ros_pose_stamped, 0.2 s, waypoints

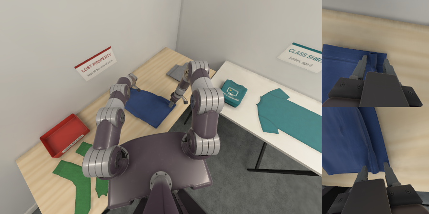R 444 -194 798, -6 27 -96, 60 -76 -25, 48. L 687 169 804, 37 33 -87, 62 -79 -4, 48. Base. Camera 8 -13 1597, 47 -9 -88, -18 -98 0
right_pose: {position: {x: 0.4443, y: -0.1937, z: 0.7979}, orientation: {x: -0.938, y: -0.318, z: -0.013, w: 0.140}}
right_gripper: {position: 0.0478}
left_pose: {position: {x: 0.6866, y: 0.1687, z: 0.8040}, orientation: {x: -0.915, y: -0.312, z: -0.236, w: 0.101}}
left_gripper: {position: 0.0482}
base: {forward: 0.0000, left: 0.0000, turn_left: 0.000}

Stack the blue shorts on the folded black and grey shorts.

right_pose: {position: {x: 0.4530, y: -0.2082, z: 0.7957}, orientation: {x: -0.940, y: -0.321, z: -0.018, w: 0.110}}
left_pose: {position: {x: 0.6973, y: 0.1570, z: 0.8034}, orientation: {x: -0.910, y: -0.314, z: -0.255, w: 0.092}}
left_gripper: {position: 0.0452}
base: {forward: 0.0007, left: 0.0001, turn_left: -0.001}
